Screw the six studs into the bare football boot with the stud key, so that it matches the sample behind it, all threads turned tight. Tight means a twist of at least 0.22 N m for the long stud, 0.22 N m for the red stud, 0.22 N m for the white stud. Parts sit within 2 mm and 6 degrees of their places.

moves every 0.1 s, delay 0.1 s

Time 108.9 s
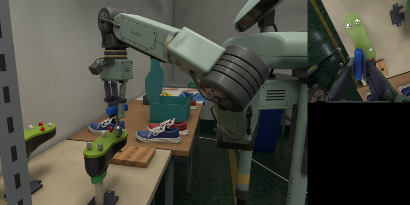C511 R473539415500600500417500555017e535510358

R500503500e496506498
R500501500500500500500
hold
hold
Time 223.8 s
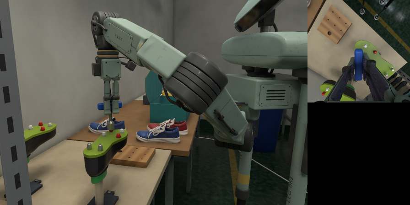C511 R465539428500600500552500415017e521511365

R500500500500443500500e502498500
R500499500500443500500e500500500
R500499500500443500500e499502500
R500500500500443500500e499503499
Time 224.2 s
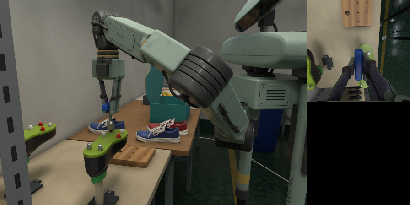C511 R465539428500600500598500481017e522510365

R500500500500443500500e500500499
R500499500500443500500e502498500
R500500500500444500500e503497500
R500500500500442500500e501500500
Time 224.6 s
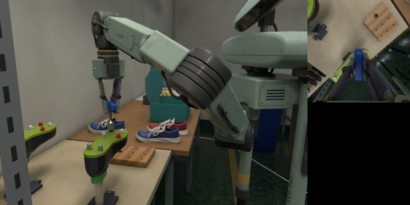C511 R465539428500600500580500560017e521510365

R500499500500443500500e498504498
R500499500500443500500e498504499
R500500500500442500500e501499500
R500500500500442500500e503497500
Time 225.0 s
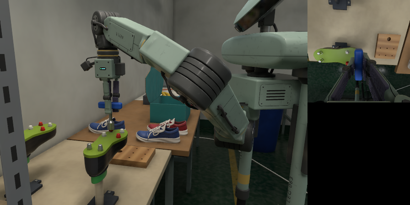C511 R465539428500600500510500600017e521511365

R500499500500444500500e501499500
R500500500500444500500e500501500
R500500500500447500500e498503499
R500503500500467500500
